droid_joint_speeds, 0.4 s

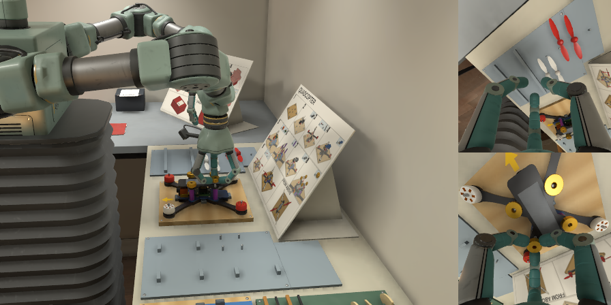R joints 101 14 -117 100 -104 76 -147, 468 -29 68, 0 0 -100, 88 47 0, 18, tips 0 -17 132, 15 8 132, -15 9 131. L joints 104 57 -108 113 -115 97 22, 448 304 130, 0 0 -100, 100 -5 0, 25, tips 0 21 147, 18 -10 147, -18 -10 146. Torso joints 365. Base. Camera 364 -1097 572, 12 92 -37, 99 -12 2

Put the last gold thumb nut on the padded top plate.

[-0.02, -0.02, -0.02, -0.01, -0.03, -0.01, 0.03, 0.98, 0.000, 0.000, 0.000, 0.000, 0.000, 0.000, 0.000, 0.000, 0.000, 0.00, 0.00, 0.00, 0.00, 0.00, 0.00, 0.00, 0.82, 0.000, 0.000, 0.000, 0.000, 0.000, 0.000, 0.000, 0.000, 0.000, 0.000, 0.000, 0.000, 0.000]
